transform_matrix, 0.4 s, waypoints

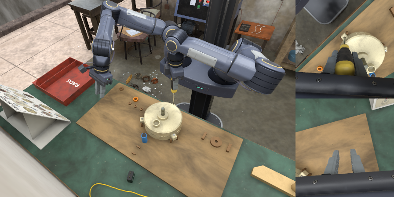R 570 -289 1046, 34 -6 -94, -17 -99 0, 24. L 362 -8 1070, 0 0 -100, 74 68 0, 29. Base. Camera 917 270 1673, -52 -41 -75, -56 83 -7
right matrix: 0.924 -0.171 0.344 0.570 -0.159 -0.985 -0.060 -0.289 0.349 0.001 -0.937 1.046; gripper: 0.024
left matrix: -0.678 0.735 -0.004 0.362 0.735 0.678 0.001 -0.008 0.003 -0.002 -1.000 1.070; gripper: 0.029
base: 0.000 0.000 0.000

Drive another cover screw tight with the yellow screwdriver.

right matrix: 0.924 -0.171 0.343 0.570 -0.160 -0.985 -0.060 -0.289 0.348 0.001 -0.937 1.045
left matrix: -0.872 0.489 -0.005 0.362 0.489 0.872 -0.001 -0.007 0.004 -0.003 -1.000 1.075; gripper: 0.000
